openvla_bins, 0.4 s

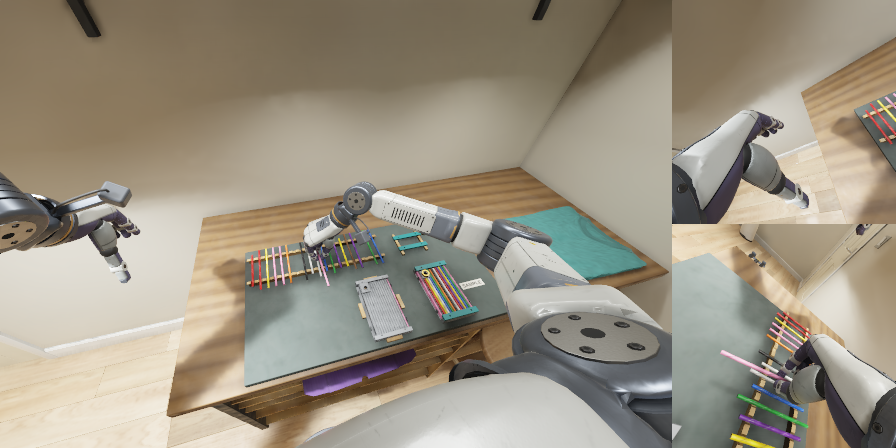R -48 93 695, -4 68 73, -98 11 -15, 0, tips 15 38 125, 16 55 126, 6 44 71, -9 40 63, -21 39 58. L -391 52 457, 0 70 71, 42 65 -64, 96, tips 15 12 123, 21 -106 124, 4 -106 125, -13 -107 122, -28 -104 102. Base. Camera 1431, 0 -70 -71

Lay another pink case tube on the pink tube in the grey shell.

193 148 109 134 122 132 0 128 128 128 128 128 128 128 128 128 128 128 128 128 128 128 128 128 128 128 128 128 255 128 128 128 128 128 128 128 128 128 128 128 128 128 128 128 128 128 128
